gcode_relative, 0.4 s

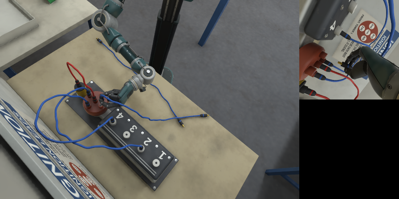R 639 -191 213, 23 -97 -13, 97 23 -1, 11, tips 15 34 124, 23 59 125, 6 60 124, -10 43 56, -22 42 51. Base. Camera 932 0 930, -43 1 -90, -22 97 12

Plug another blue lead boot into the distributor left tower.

G91 G1 X2.6 Y-10.6 Z-13.0 A-0.8 B-0.6 C-1.5 S0.0
